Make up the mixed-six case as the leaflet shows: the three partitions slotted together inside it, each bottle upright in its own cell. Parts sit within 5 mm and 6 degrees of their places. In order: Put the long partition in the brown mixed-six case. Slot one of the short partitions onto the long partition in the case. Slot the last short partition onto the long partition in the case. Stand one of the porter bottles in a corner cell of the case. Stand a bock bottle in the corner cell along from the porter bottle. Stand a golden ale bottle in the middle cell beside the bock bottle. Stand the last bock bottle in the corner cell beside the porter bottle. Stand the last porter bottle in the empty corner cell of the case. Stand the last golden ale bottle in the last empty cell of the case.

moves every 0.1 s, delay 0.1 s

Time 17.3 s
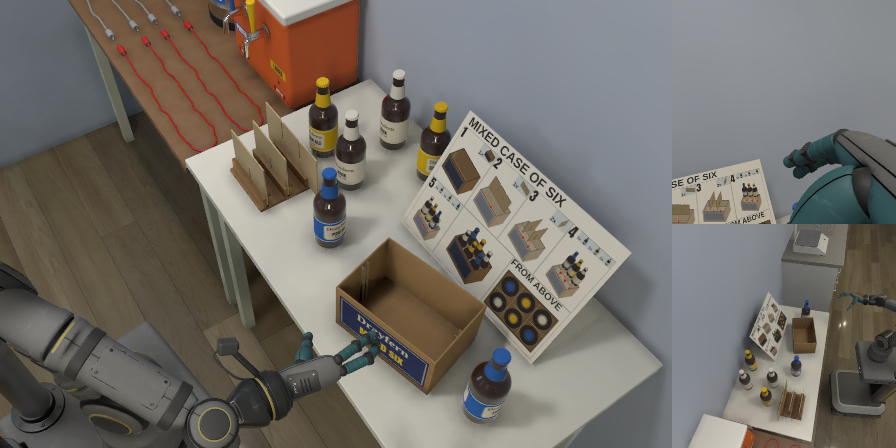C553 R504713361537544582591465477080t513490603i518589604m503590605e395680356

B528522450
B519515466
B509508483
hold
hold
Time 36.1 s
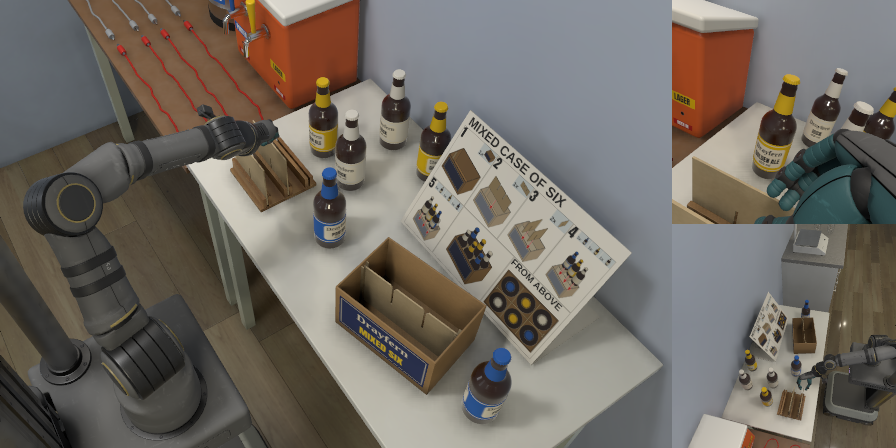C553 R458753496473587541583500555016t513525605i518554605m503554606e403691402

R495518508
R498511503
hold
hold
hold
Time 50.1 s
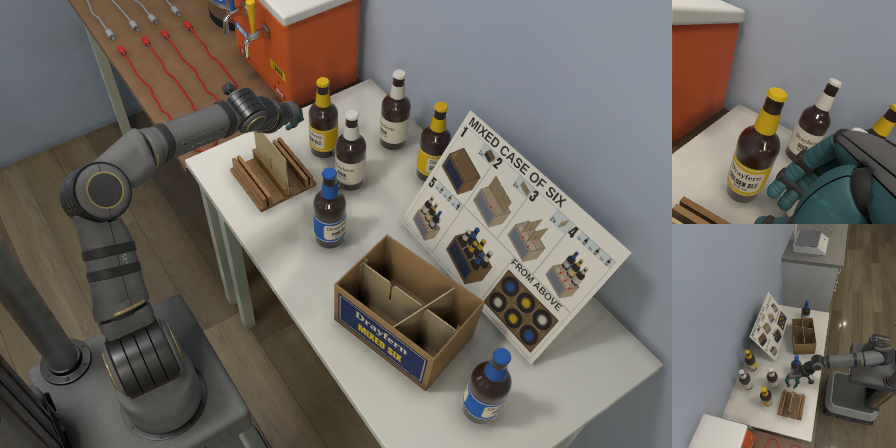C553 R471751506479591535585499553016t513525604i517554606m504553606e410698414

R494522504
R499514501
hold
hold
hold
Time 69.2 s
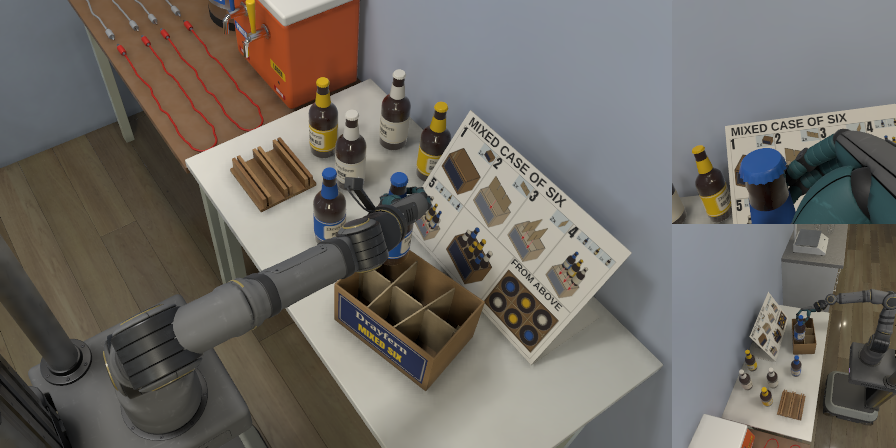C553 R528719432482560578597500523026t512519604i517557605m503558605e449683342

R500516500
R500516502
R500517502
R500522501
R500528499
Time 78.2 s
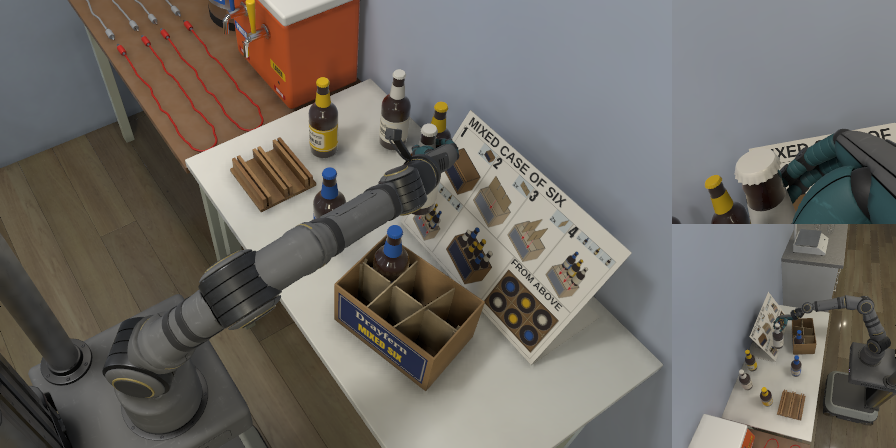C553 R543724465480554581597500524026t512519604i517557605m503559605e470690367

R517486433499515500500e476485475
R514486432499515500500
R511486431499515500500
R509486431499514500500
R507488433499513500500
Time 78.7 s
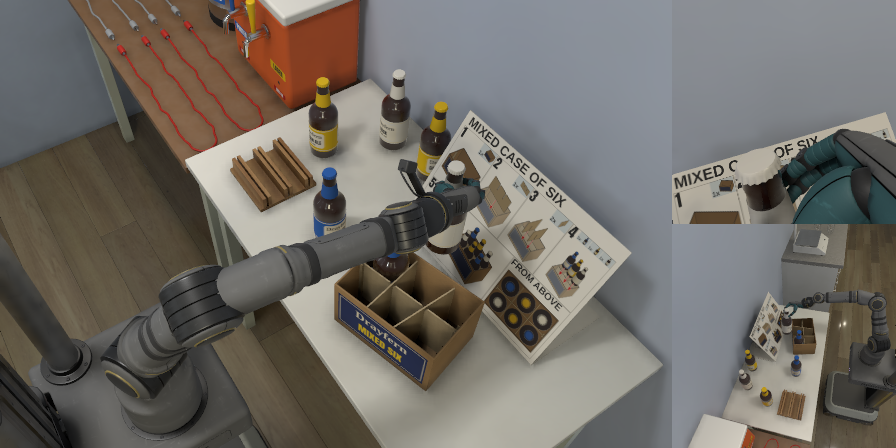C553 R552718438499555583600500501026t512519604i517557605m503559605e460683357

R507492437500511500500
R505497445500508500500
R505502454500506500500
R503505466
R502507478
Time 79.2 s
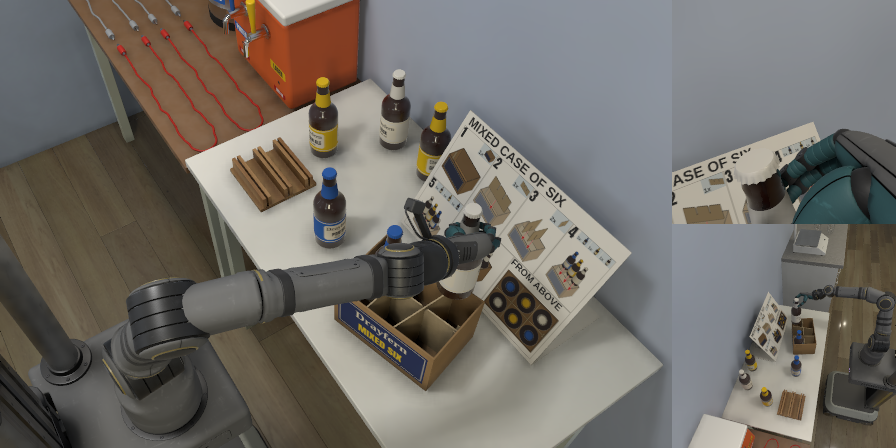C553 R555716413512556582599500486026t512519604i517557605m503559605e451680350

R501506488500501500500
hold
hold
Rt506522493m501491497
hold
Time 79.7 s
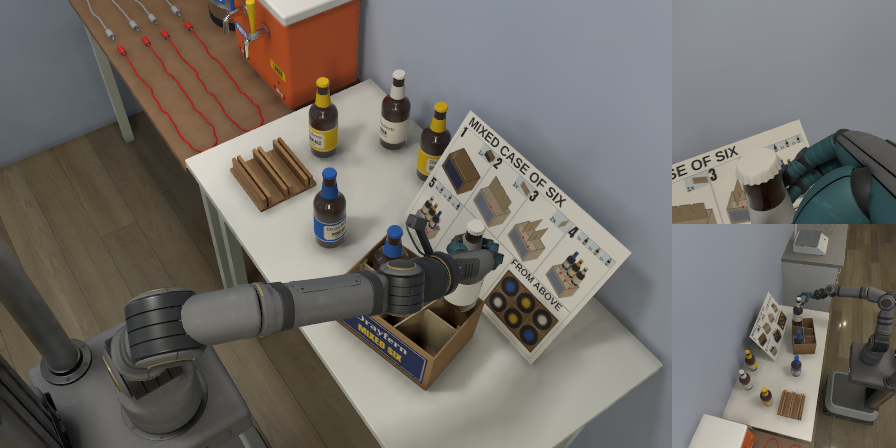C553 R556719407513556582599500484026t512519604i517557605m503559605e450681348

hold
R499504499
R499511499
R500516499
R501516500
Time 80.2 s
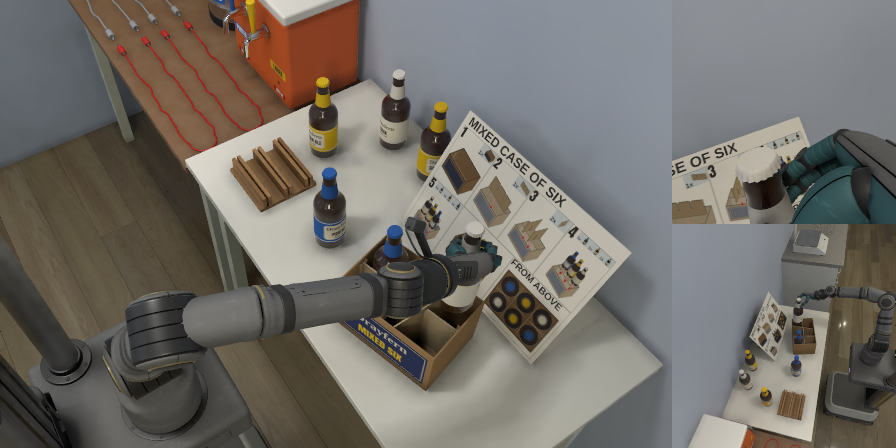C553 R556721407513556582599500484026t513519604i517557605m504559605e451682347

R502515500
R502517500
R501522500
R500528499
R498542501t500522493m500493497
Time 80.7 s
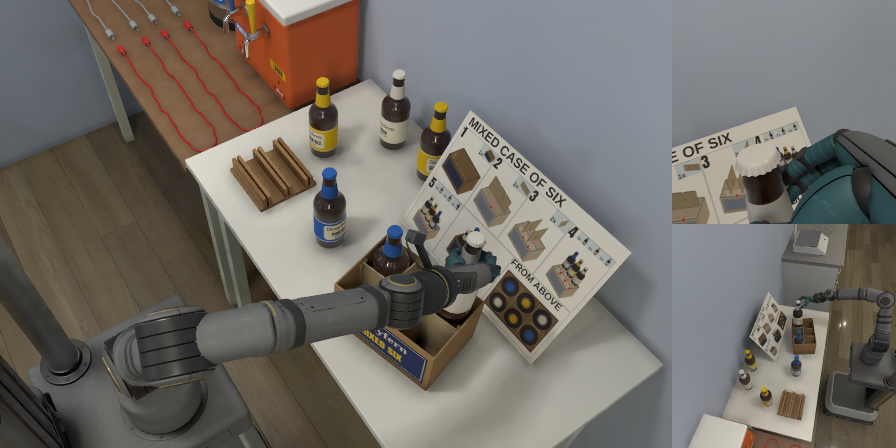C553 R557728407514555582599499483026t517519604i518558605m504558605e454684343

R498554504
R498561506
R496561508
R501499502500500500500t490511497m498483497
R502486504
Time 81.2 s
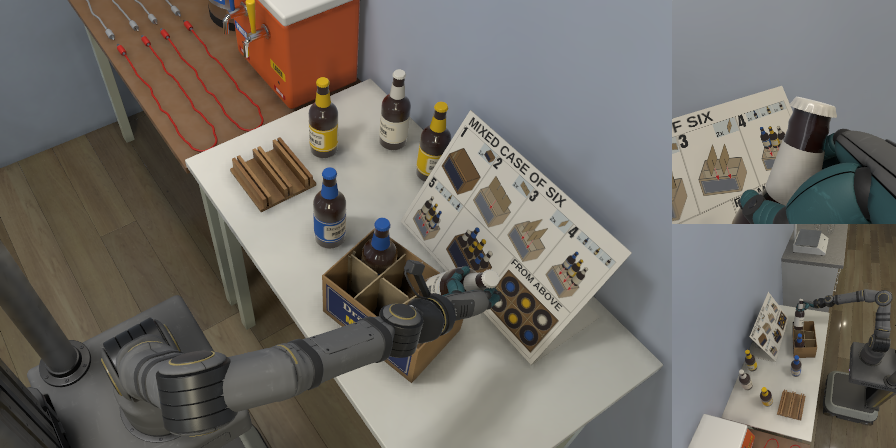C553 R558744404516554583598499482019t535529599i518558604m505563605e460693333

Rt488511498i500491498m499493499
Rt498514495m500496500
Rt498508497i500495499m500496500
R501501501t498508497i500492498m500495500
Rt497504499i500493499m500497500
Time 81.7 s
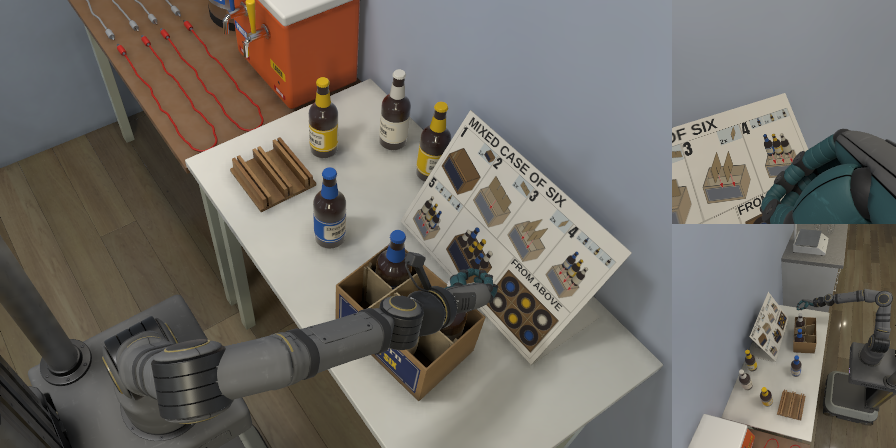C553 R559738405517554582598497481000t517538600i517546602m504549603e459691335

Rt496491505i500506503m500503503
R500501500t497494504i500502502m500500502
Rt498497503i500499502m500499502
Rt499503501m500496501
Rt500505500i500494500m500495500
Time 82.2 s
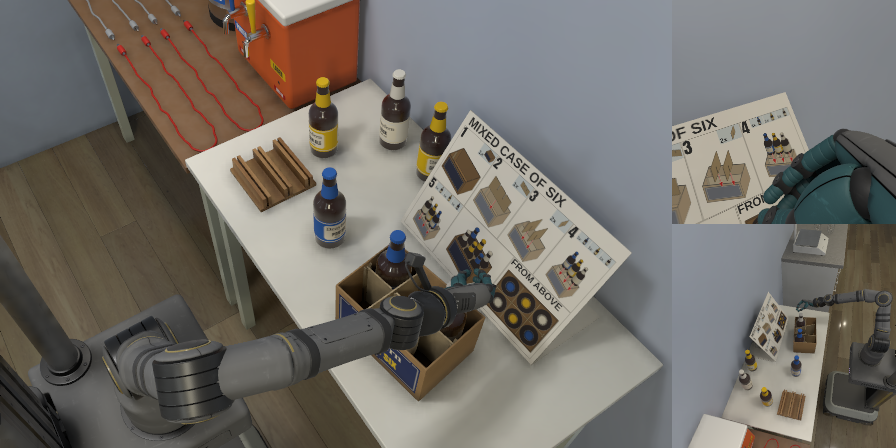C553 R559738405517555582598497481003t513532604i518547606m504548605e459691335

R499500499t500494500i500506499m500505500
R498500495t500487500i500513500m500512500
R495501489500499501500t500481500i500519500m500515500
R491502481t500480500i500520500m500516500
R488502475501498502500t500485500i500515500m500515500
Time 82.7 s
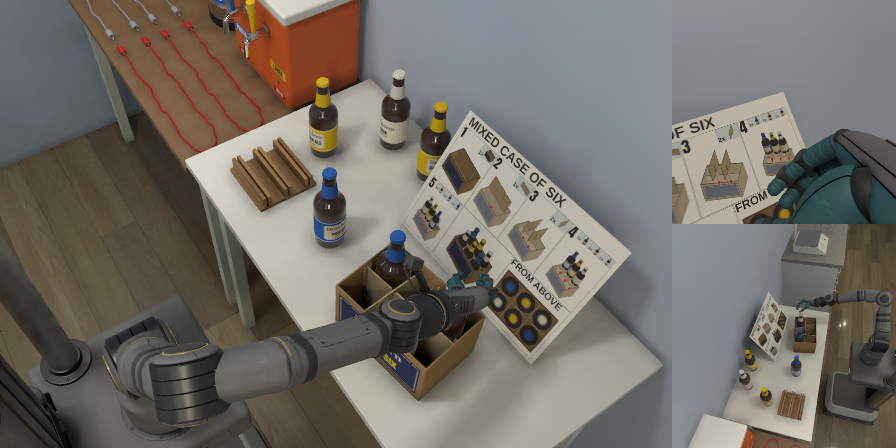C553 R558739403517555582598498482025t513520605i518559606m504558605e458691334

R486502472
R487502474
R490502479501499501500t500498500
R493502486
R497501492
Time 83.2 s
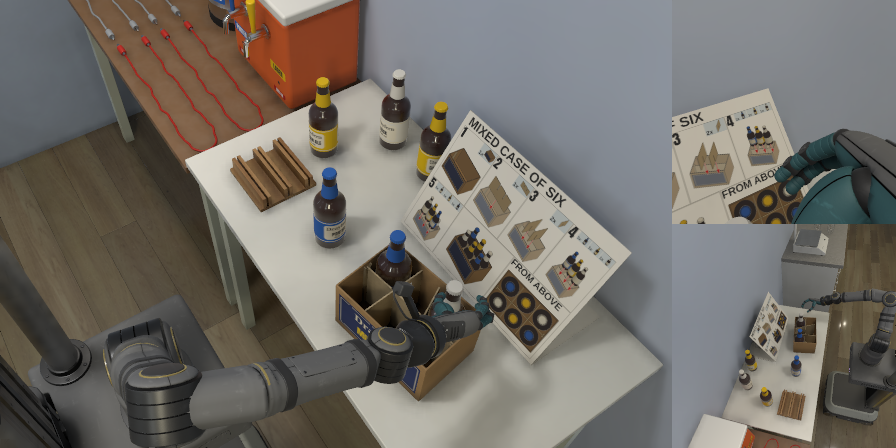C553 R553739392514554583599499483049t513508605i518570606m504570605e452692328

hold
hold
hold
hold
R501506504t500502500m500498500
R501513507m500499500
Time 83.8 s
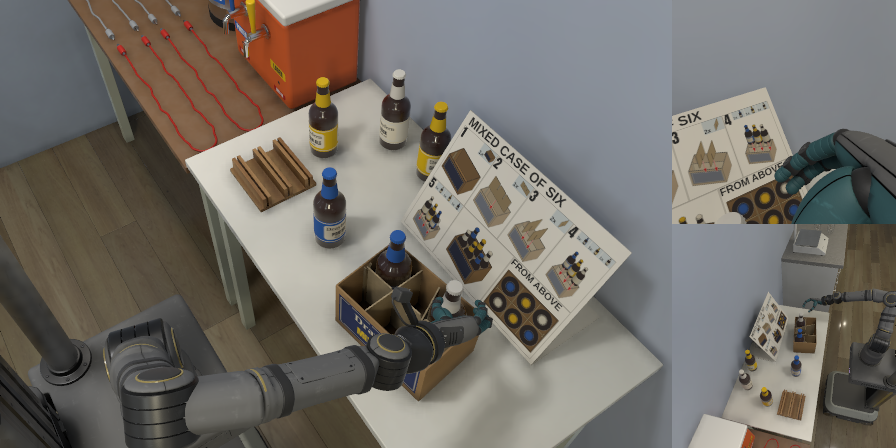C553 R552740391514554583599500484050t513508605i518571606m504570605e450693327

R501523512t501510499i499495499m500497499
R501530516501499500500t500501500i500498500m500499500
R501533521t500508499i500496499m500496499
R502532523t499501500i500498500m500498500
R503526522t500504500i500495500m500495500
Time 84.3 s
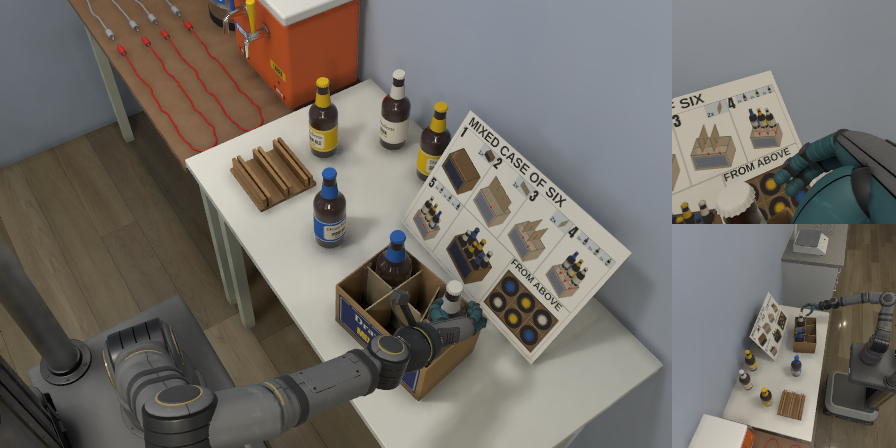C553 R552750397513553584599500484039t513515604i518567605m504567605e456699323

R503520519t500503500i500495500
R502512512t500504500i500495500m500496500
Ri500495500m500495500
Rt500499500i500495500
Rt500498500i500495500m500496500
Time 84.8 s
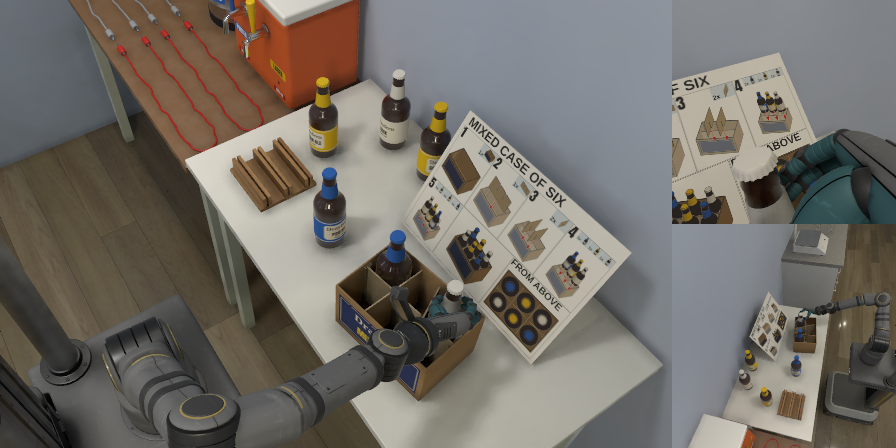C553 R553756402513553584599500484030t513517604i518560605m504561605e462705323

Ri500497500m500495500
Ri500501500
Rt500505499i500497499m500500499
Rt501515498i500491498m500498499
Rt502523495i499486496m500495498
Rt502523494i499485496m500493498
R501499501498500500500t502523493i499484495m500491497
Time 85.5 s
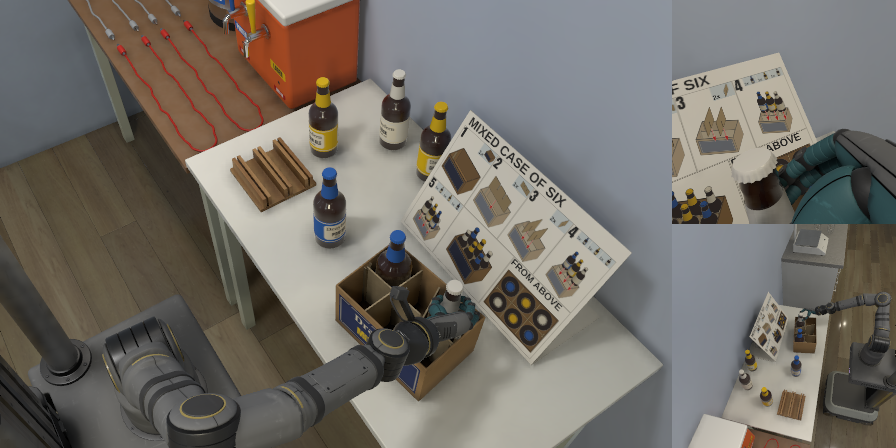C553 R553756403513553584599500484027t513518604i518557605m503558605e462705323

R502497501496500501500i500483495
R503494500
R504491498497500501500t502523493
R505488496
R505488495
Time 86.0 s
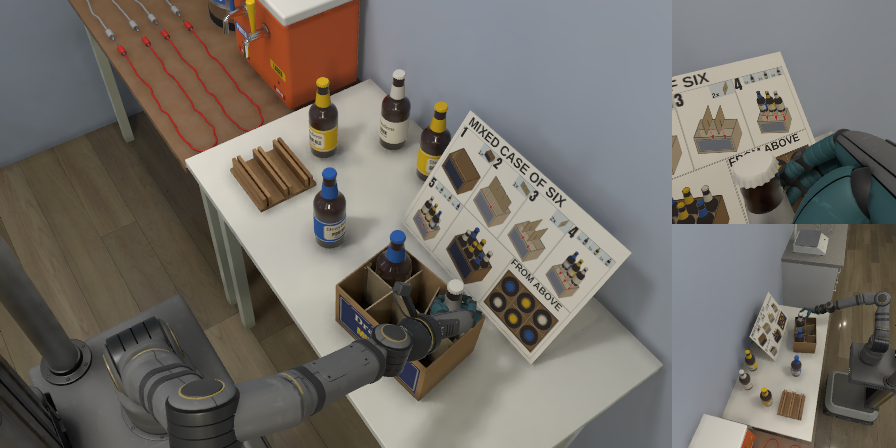C553 R554755402512556582599500485026t511518604i519556606m503557605e462701326

R504489495
R503494497
R501499498t506524493i498485495
R500505499
R500508500
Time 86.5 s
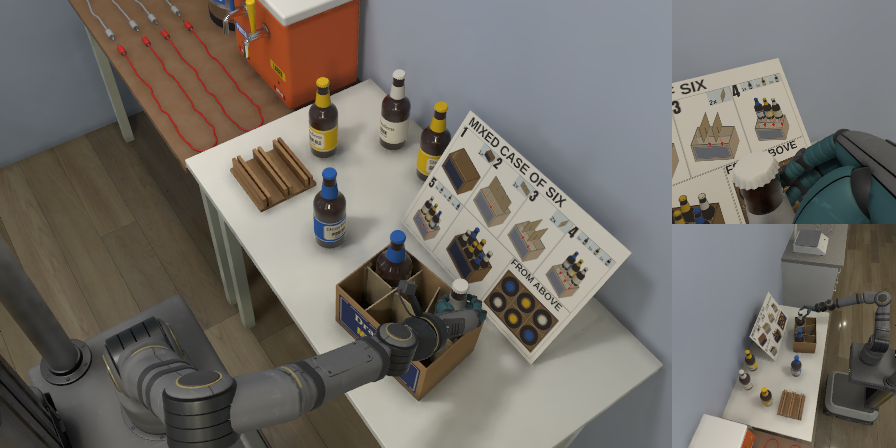C553 R555753401512557582599500485026t511518604i518556606m503557605e461698328

R500507500
R500507501t502513498i500492498m500496499
Rt499500500i501500500m500501500
Rt500499500i500501500
Rt500499500i500502500m500502500
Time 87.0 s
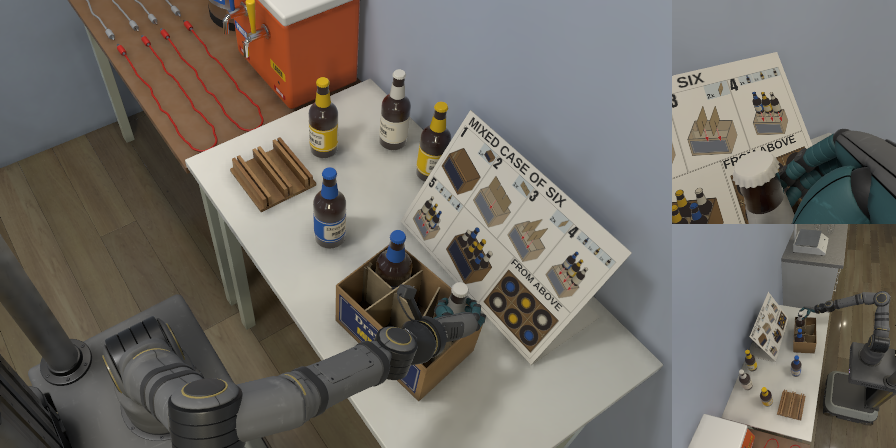C553 R555756401513556582599500485028t511516605i518557606m503558605e463701327

Rt500498500i500502500m500502500
Rt500497500i500502500m500503500
Rt501493499i500510499m500509500
R500500500t501496500m501509500
Ri500506500m501506500
Rt501500500m500501500
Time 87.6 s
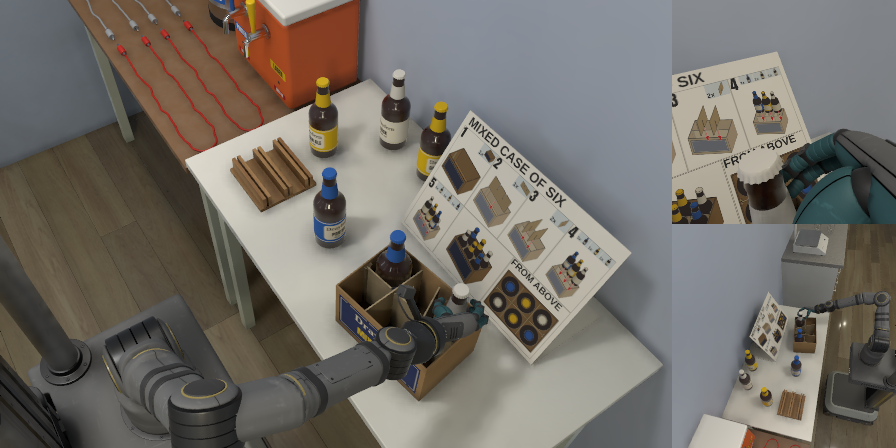C553 R555756401513557582599500485044t512511604i518567605m503567605e463701327

Rm500499500
Rt501501500
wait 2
R499498495
R498495489
R494492482500501501500
R491490478499502501500
R487491478498504501500
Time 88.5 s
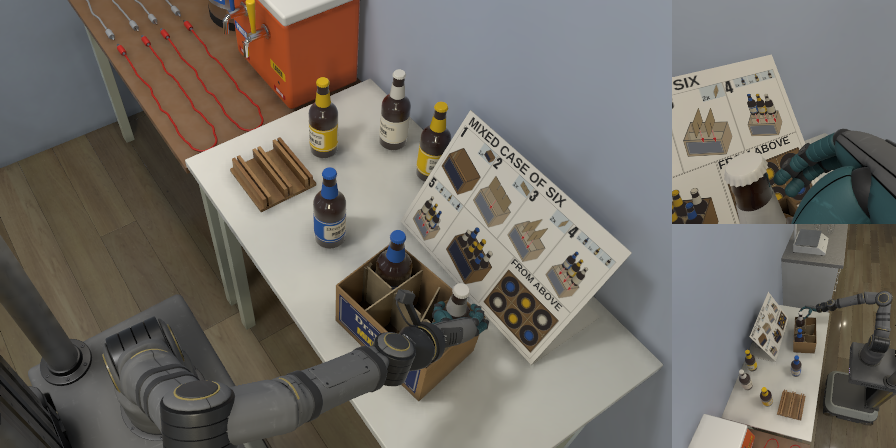C553 R555755398513557582599500484043t513512605i518567606m503567605e460700326

R484493482496506502500t500503500i500497500m500497500
R483497491494509504500t500505500i500495500m500495500
R483501499491512505500i500494500
R486504504489514506500t500504500m500496500
R488507506488516506500t500506499i500495499m500498500
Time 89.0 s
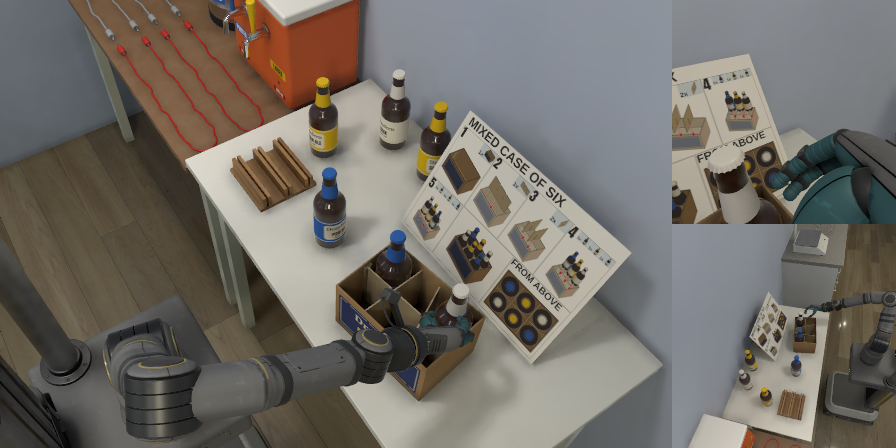C553 R548753392519563575596503473034t513516605i518562606m503563605e451691329

R490507506489516506500t500501500i500499500m500498500
R491508506489516506500t500504499i500496499
R492506505490514505500t500499500i500501500
R494504504492511504500
R496498503494508502500
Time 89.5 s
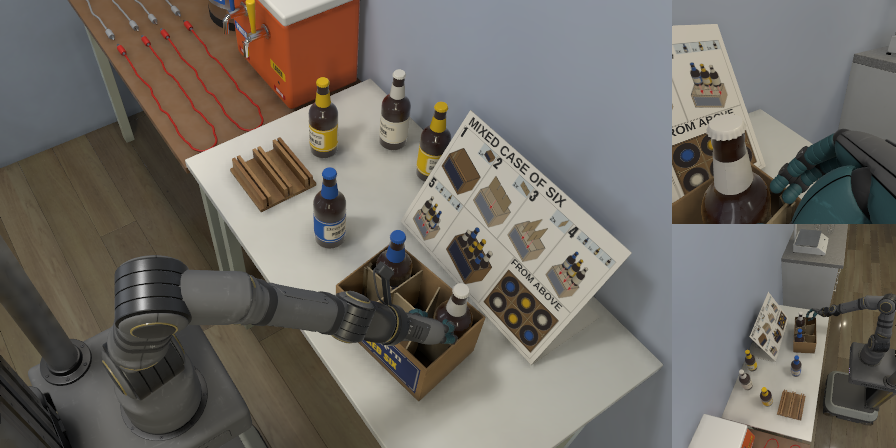C553 R544757393528576559587505452028t513519604i518559605m503560605e446678356

R497496502495507501500
R498498502495507502500e495497515
R497501502495508503500
R494505504493510505500
R491507506491513506500
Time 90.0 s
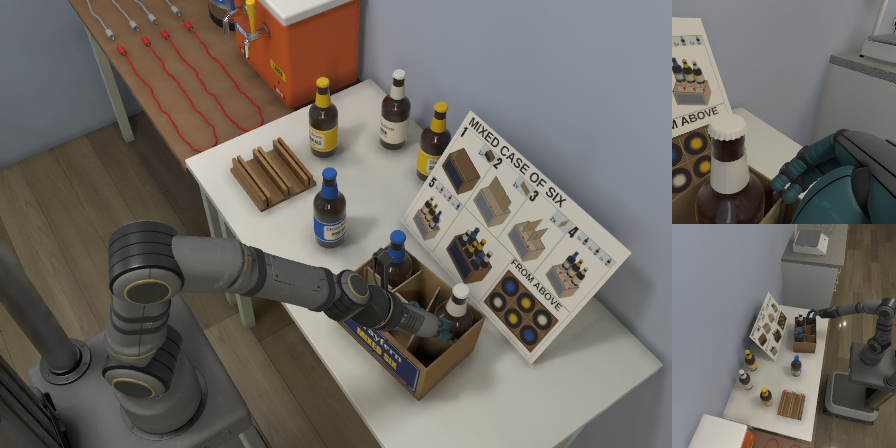C553 R543756394532580550582503442029t513518604i518560605m503560605e442676367

R489508508490515507500
R489509508490514506500
R491508506492511505500
R494505504495508503500
R497502502497505502500
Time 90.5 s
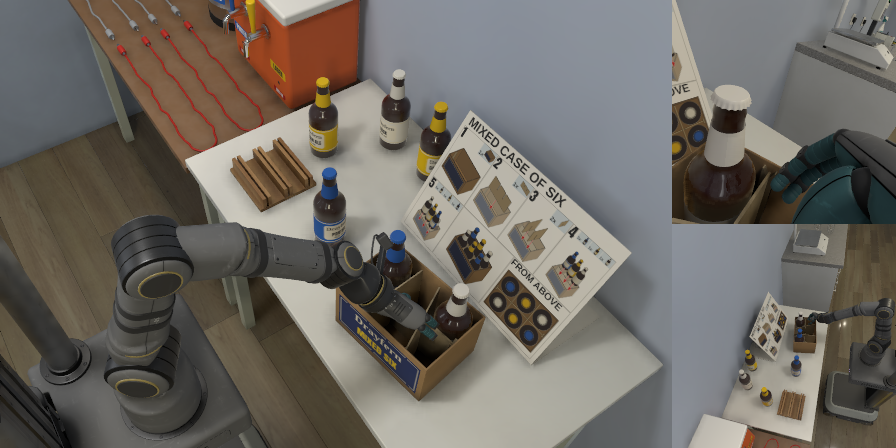C553 R539760396533588533570501428029t513518604i518560605m503560605e444676370

hold
hold
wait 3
R501501500
hold
hold
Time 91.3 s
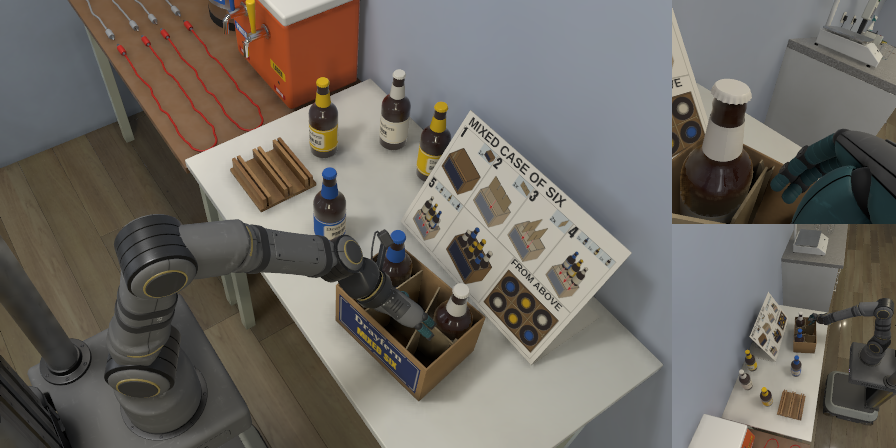C553 R538760396533589530567500426029t513518604i518560605m503560605e445676370

R501500500
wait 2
R501505499
R501511499500499499500t500502500i500498500
R501519499t500501500m500498500
R500523499t500502500m500499500
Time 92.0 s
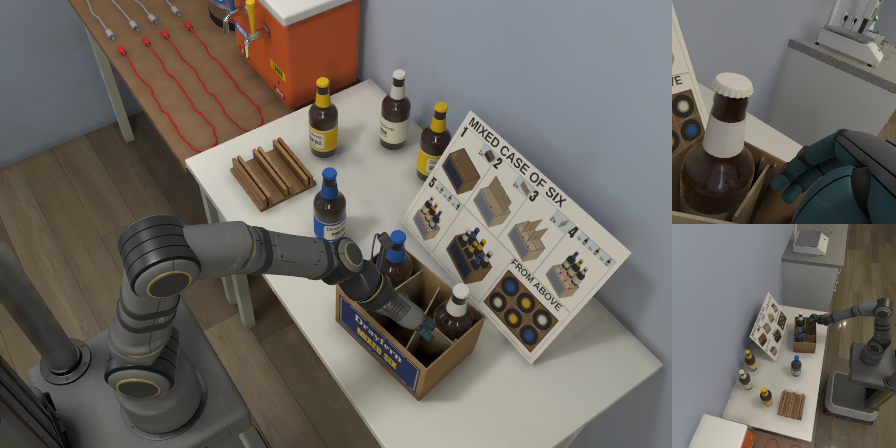C553 R538762396534589530567500426029t513518604i518560605m503560605e446677370

R500524499m500499500
R500522500t500503500i500497500m500497500
R500518501t500503500i500495500m500495500
R500513501t500503500
R499507502t500503500i500495500m500495500
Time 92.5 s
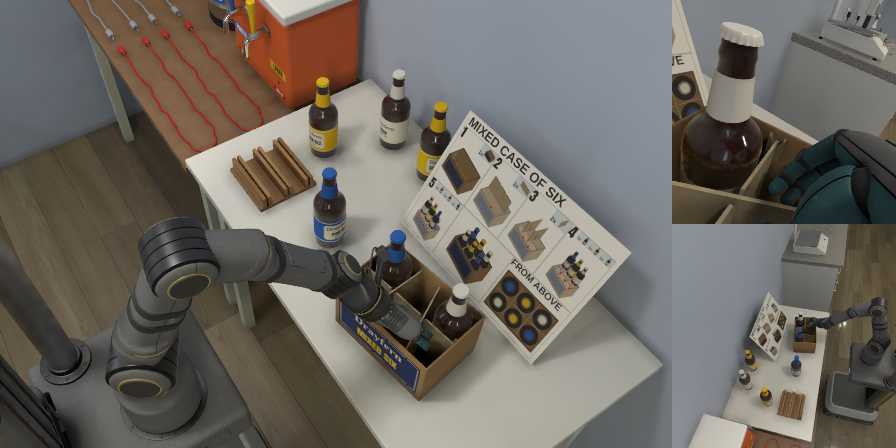C553 R538771396534589531568499427021t513522604i518555605m504556605e452679371

R498503502t500503500i500495500m500495500
R497501503t500503500i500495500m500495500
R497500503t500503500i500495500m500495500
Rt499503500i500495500m500495500
R499500502t499503500i500495500m500495500
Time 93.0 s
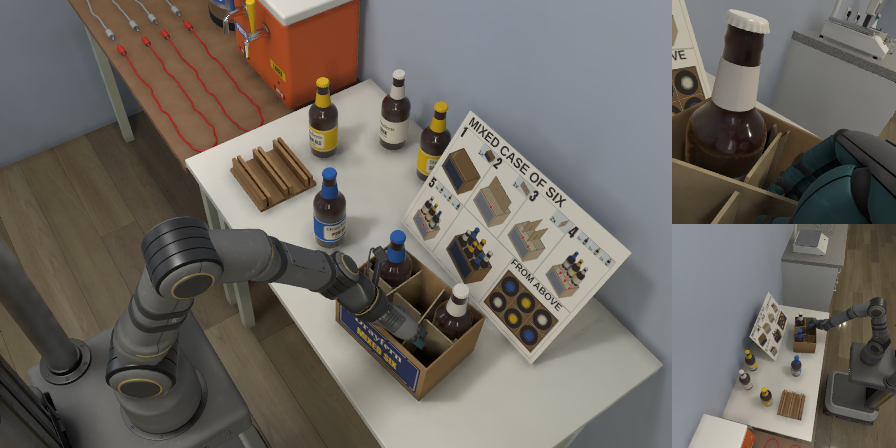C553 R537773397534589531568499427010t513526604i518548605m504549605e452679371

Rt500504500i500494500m500495500
Rt500499500i500501500m500506500
Rt500493500i500514500m500512500
Ri500513500m500512500
Ri500512499
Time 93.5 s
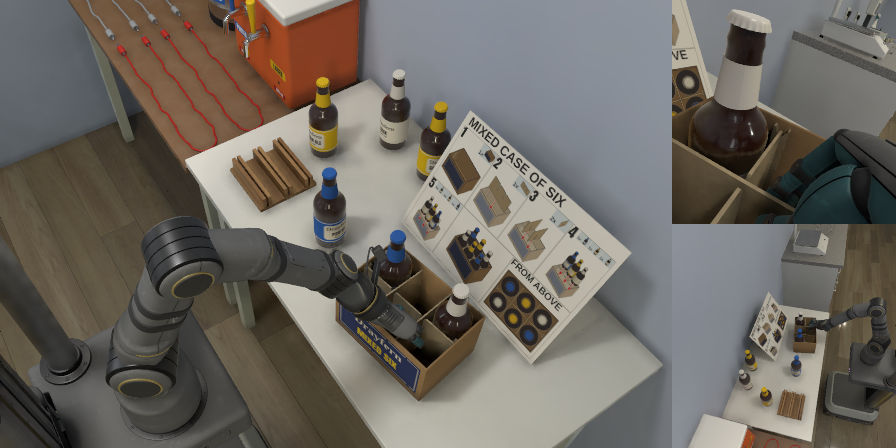C553 R537773398534589531568499427014t513525604i518550607m503553605e452679372

Ri500505499
Ri500501499
hold
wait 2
R500493500
R500486500
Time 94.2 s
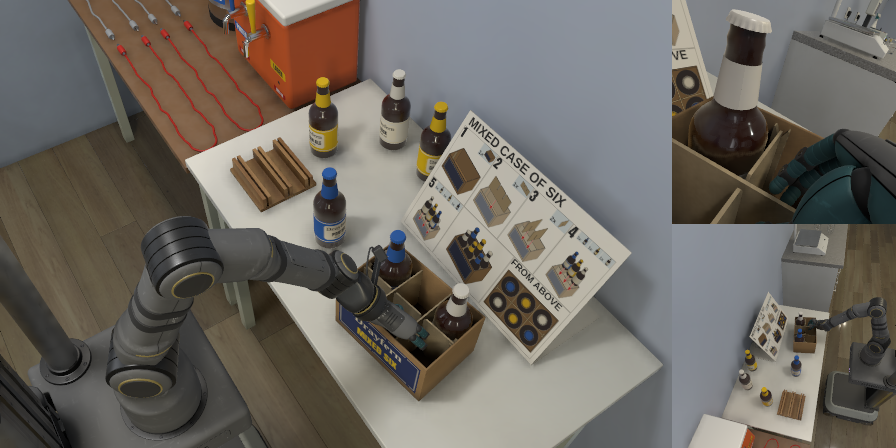C553 R537773398534589531568499427023t513521604i518557605m503557605e452679372

R501473500
R501462500501500500500
R503449500502499499500
R504442501503497498500t500497500i500503500m500503500
R510440504505495496500t500491500i500509500m500509500
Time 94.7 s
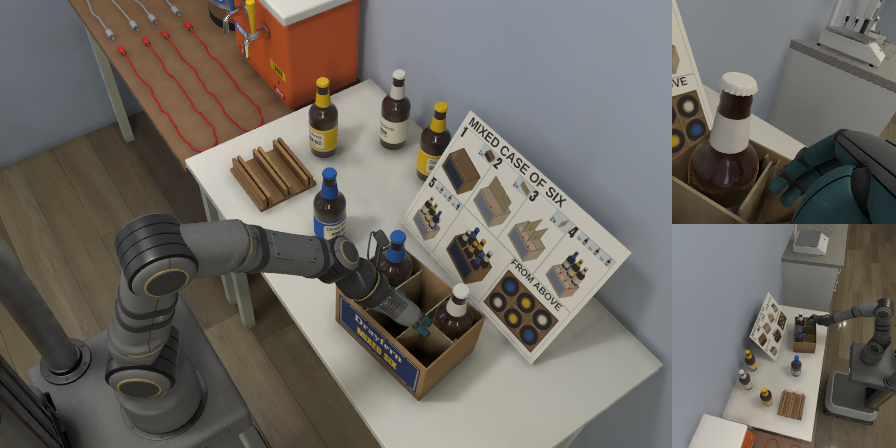C553 R537759398534588532568500427024t513521604i518557605m503558605e445676371

R517444507508493495500t500490500i500510500m500510500
R527452511511491493500
R536461514513489491500
R544472518514488489500
R549481521515488488500
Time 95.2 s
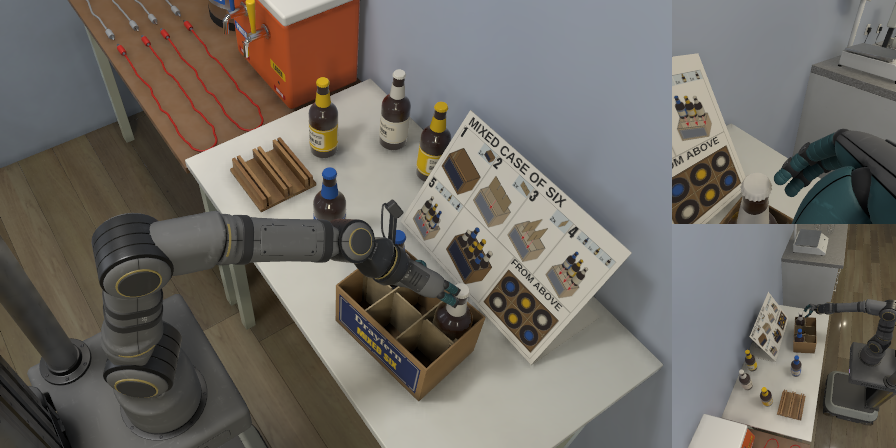C553 R546738402537580547576503435044t512511604i518568605m503568605e438675369

R553489523516488488500
R556495524516488488500
R557499525516488489500
R557501525514488490500
R553502523512490491500
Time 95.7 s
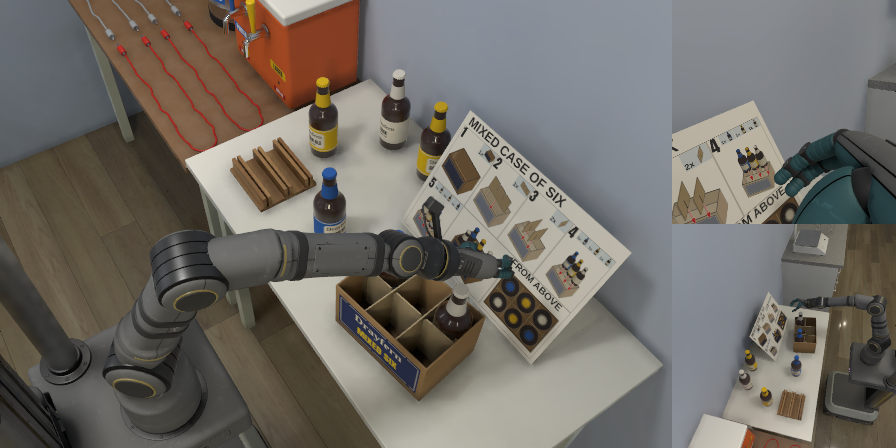C553 R568733414538561569587503450044t513511604i518568605m503568605e455680367

R548502520510492492500
R537502516507495494500
R526501512505497497500
R515501507
hold
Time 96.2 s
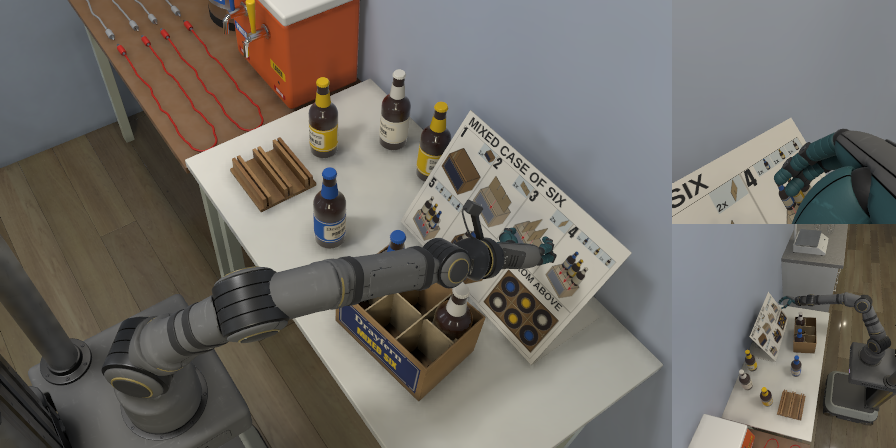C553 R585733421535550579591501459044t513511604i518568605m503568605e474693363

hold
hold
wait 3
R499499500
hold
hold
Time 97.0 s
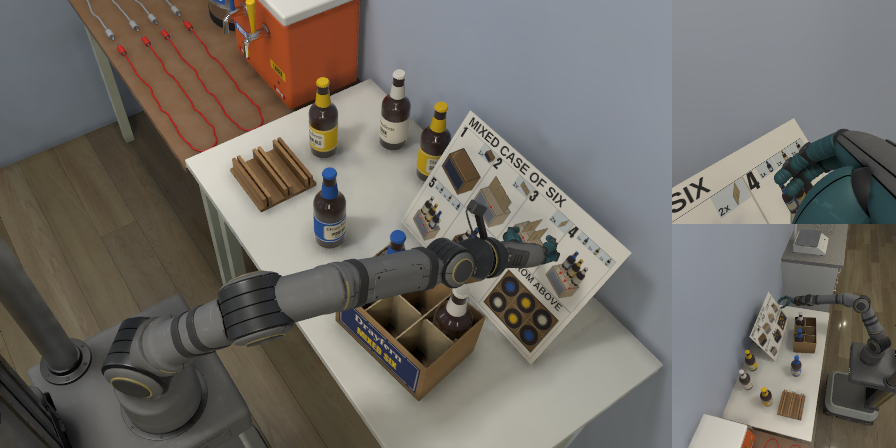C553 R586734422535549580591501459044t513511604i518568605m503568605e475695362

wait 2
B501505500
B503514500
B506526500
B508537500
B509546500
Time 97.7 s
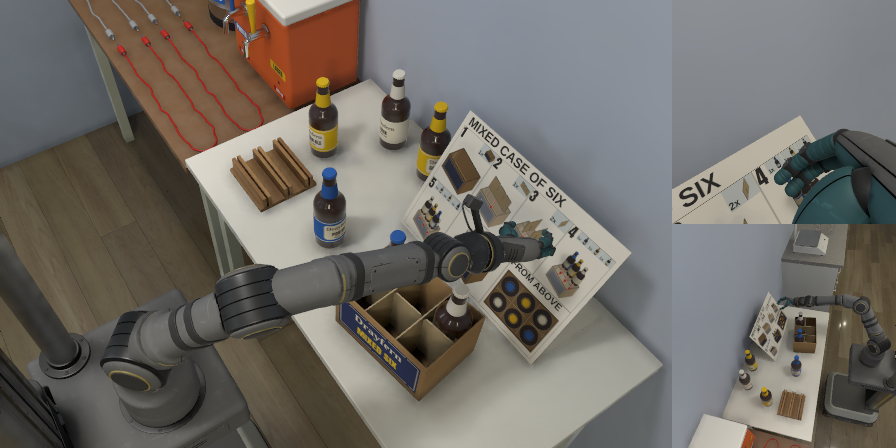C553 R584733426535549580591501459044t513511604i518568605m503568605e473695367

B510554500
B512561501
B514566501
B514569501
B514571500
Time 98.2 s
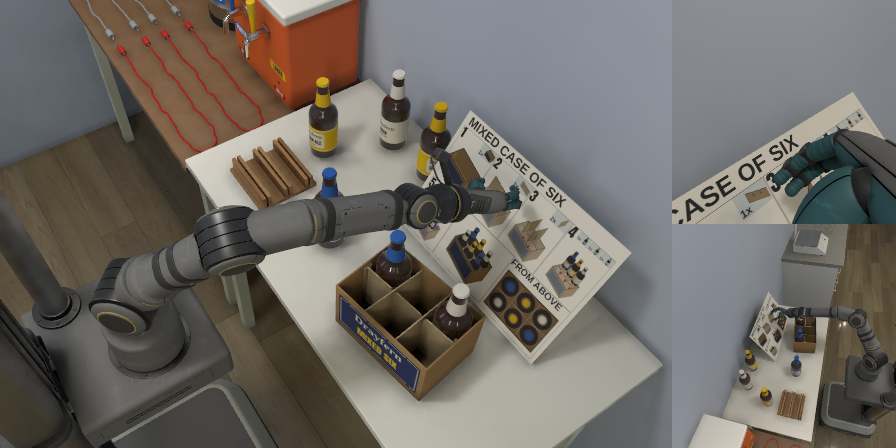C553 R574733450535549580591501459044t513511604i518568605m503568605e463695394

B514571500
R500500500 B514569501
B513565501
B512559501
B511552500
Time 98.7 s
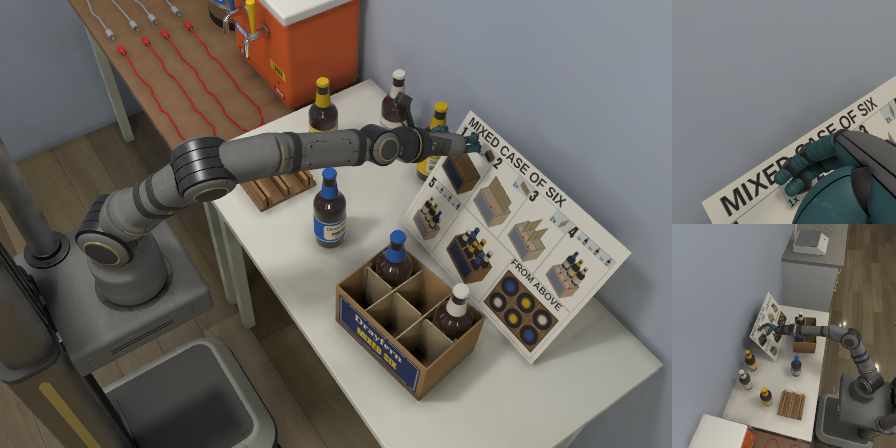C553 R559734487535549580591501459044t513511604i518568605m503568605e449695427

B509543500
B507533500
B504523501
B502512500
hold
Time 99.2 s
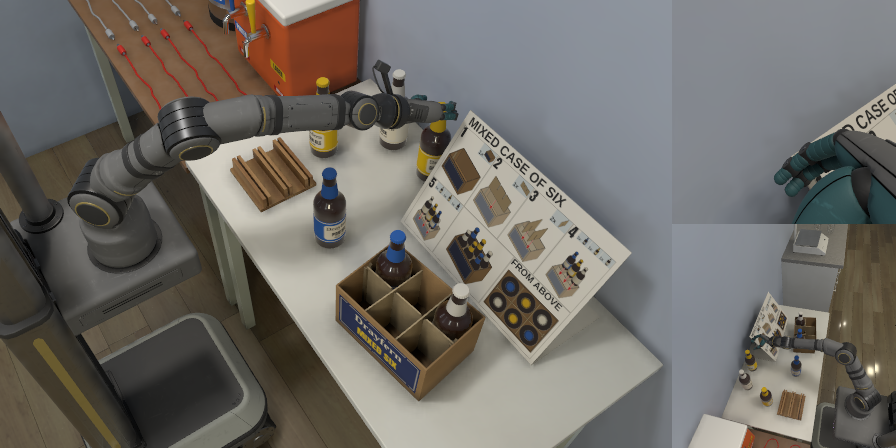C553 R552734506535549580591501459044t513511604i518568605m503568605e442695446

hold
hold
hold
hold
hold
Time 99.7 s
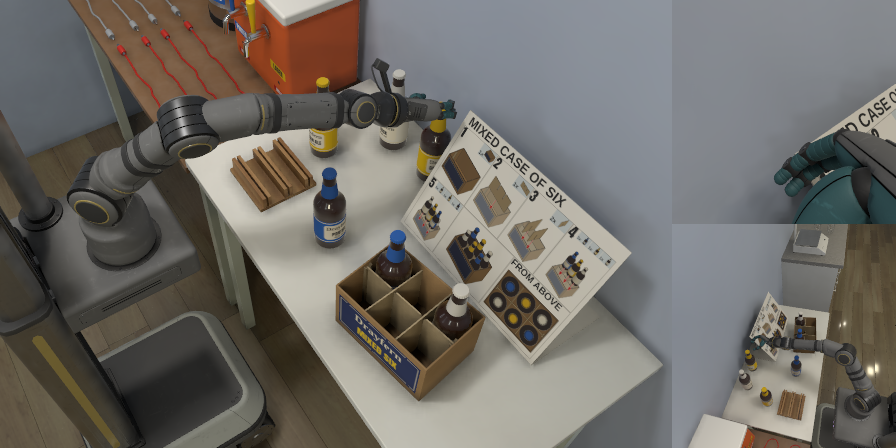C553 R551734507535549580591501459044t513511604i518568605m503568605e441695447

R501506501
R502513503
R504524506
R506531508
R507536510500500499500
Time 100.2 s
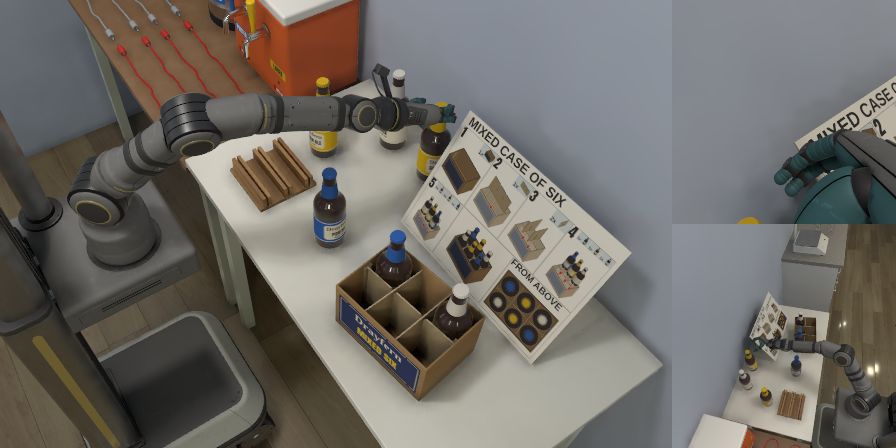C553 R552739508535549580591501459044t513511604i518568605m503568605e442695449

R507538511
R507537513
R508533515t500504500i500497500m500497500
R509526516t500506500i500495500m500495500
R508520515m500495500
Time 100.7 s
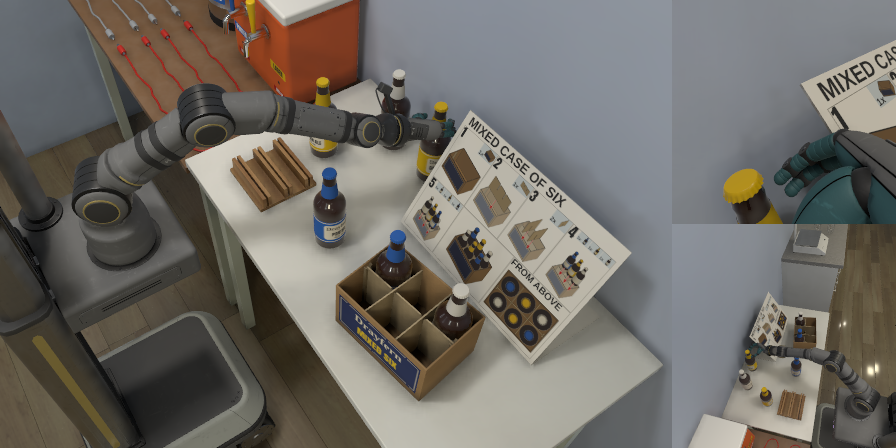C553 R555754513535549580591500459041t513513604i518566605m503567605e446701460

R505511510t500504500i500495500m500495500
Rt500504500i500495500m500495500
Ri500495500m500495500
Rt500503500i500495500m500499500
Rt501500500i500499500m500499499
R500500500t501509499i500495499m500496499
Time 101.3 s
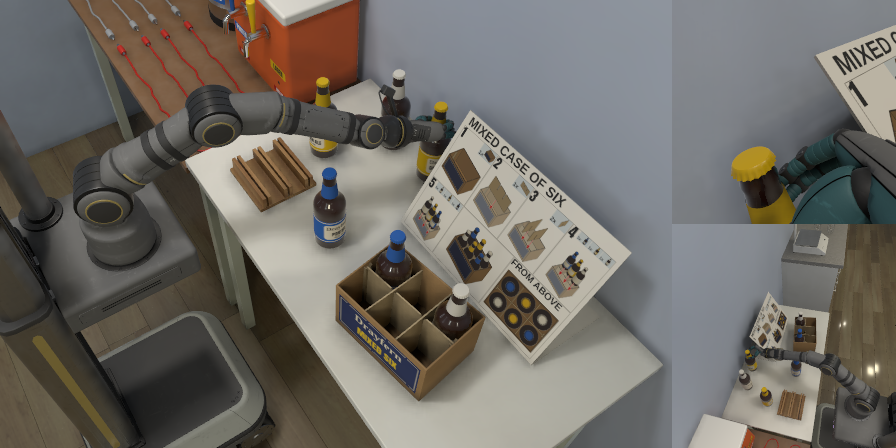C553 R557757516536549580591500459028t513519604i518559605m503560605e448706465

Rt501517496i500490497m500493498
Rt502523493i499486495m500491497
Ri499486496
Rt502522493i499485496m500490497
R500496499
R499490499
R496479498
R492464497
R486449494501501499500
R481438489500502500500
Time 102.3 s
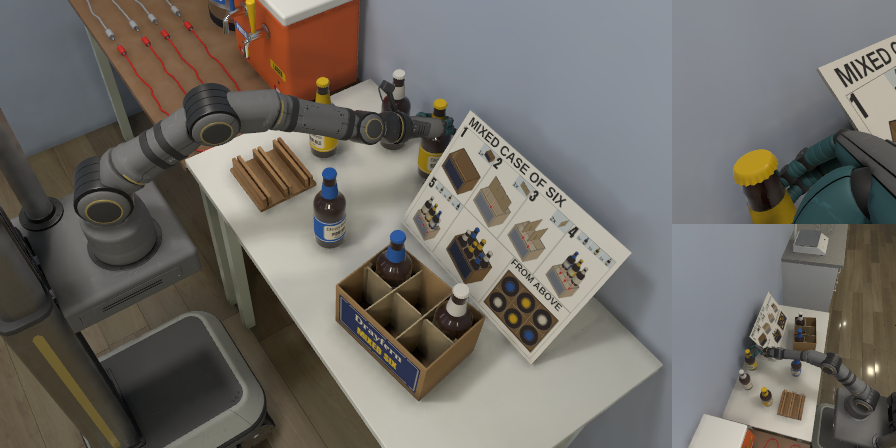C553 R556753516535549580591500459026t511520604i517558605m503560605e446703463

R477434484500503500500
R474434477500503500500
R475439469500504500500e467469470
R477445460499505500500e467474469
R482452451499506500500e470480468
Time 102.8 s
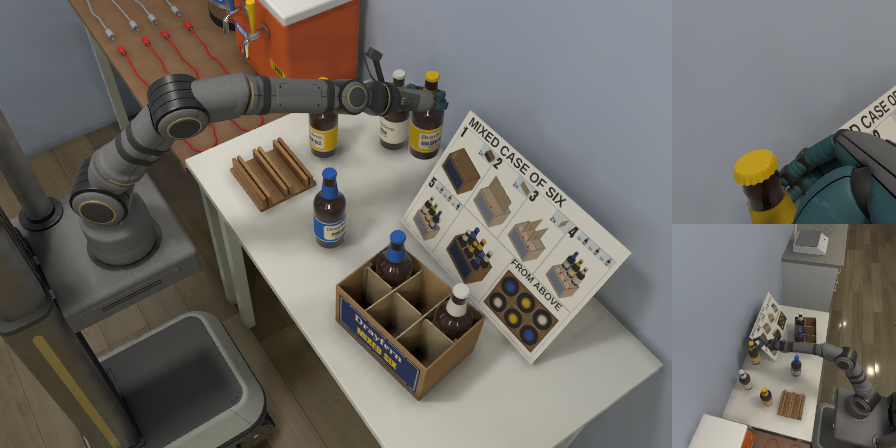C553 R548728508539549578589500455026t511520604i517558605m503559605e435689452

R487460443499506500500e474486464
R491466437500507500500e479492462
R494470433500507501500e482497460
R496472431500507501500e484501461
R497473429499507500500t505523493e486504463
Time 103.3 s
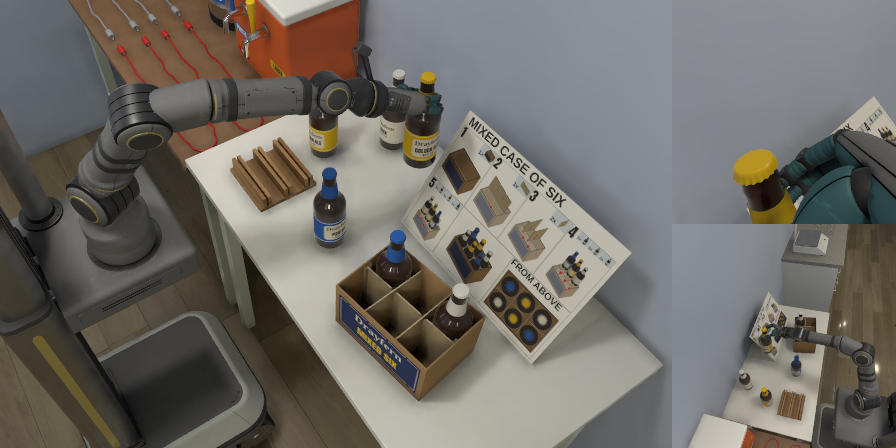C553 R543712486546550574585500447026t511520604i517558605m503559605e424683438

R498474429499507500500e488507463
R497475429499507500500
R497475430500507500500
R497475430500507500500
R498476430500507500500
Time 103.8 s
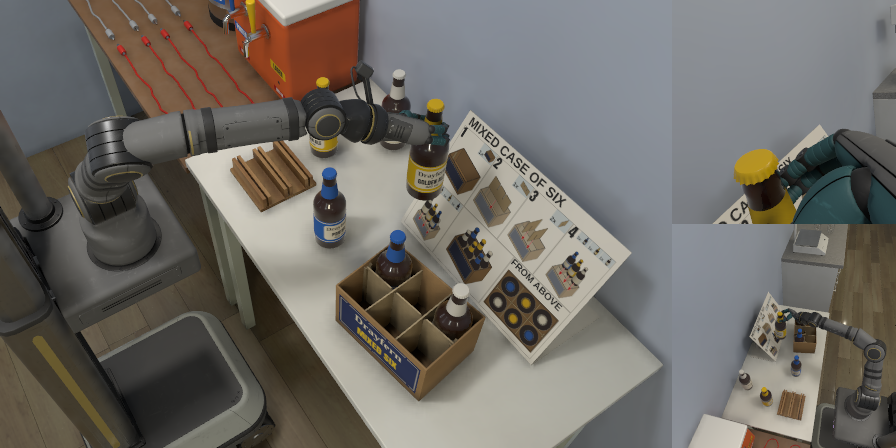C553 R542702456553551568579500438026t511520604i517558605m503559605e419685424

R498479430500507500500
R498488433500507500500
R497499438499507500500
R497515447499506501500
R498531458499505500500e494509486
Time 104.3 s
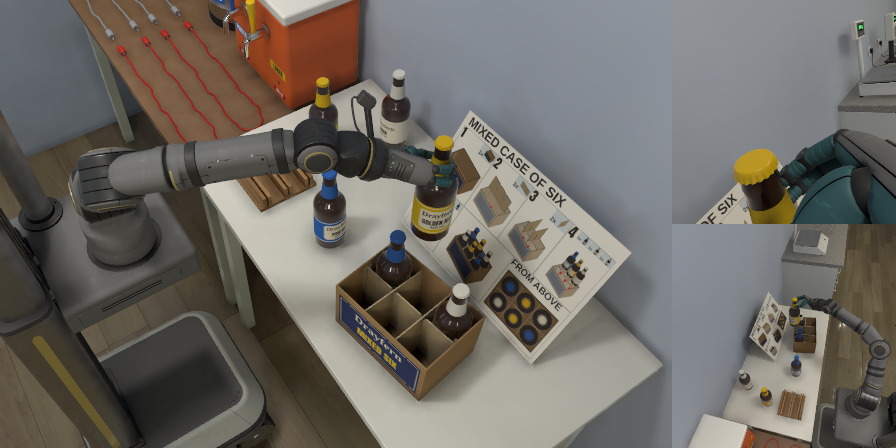C553 R542696427559551562572500431026t511520604i517558605m503559605e418690414

R499544470500504500500e494507488
R499550483e495505492
R499545492
R499535498
R499522499
